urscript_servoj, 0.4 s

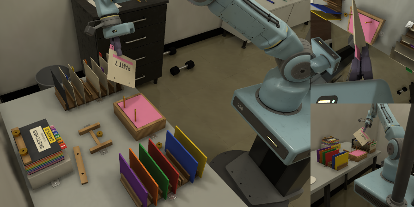R joints 28 53 -17 60 -2 115 56, 590 -277 1003, -3 54 -84, 63 -65 -44, 1. Torso joints 518. Base. Camera 806 508 1507, -32 -67 -67, -92 39 5
servoj([0.4820, 0.9189, -0.3003, 1.0555, -0.0269, 2.0010, 0.9717])
rq_move(252)
set_torso([0.518])
set_base([0.000, 0.000, 0.0000])

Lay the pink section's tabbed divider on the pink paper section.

servoj([0.5325, 0.8958, -0.3115, 1.3482, 0.3174, 1.9557, 1.1191])
rq_move(255)
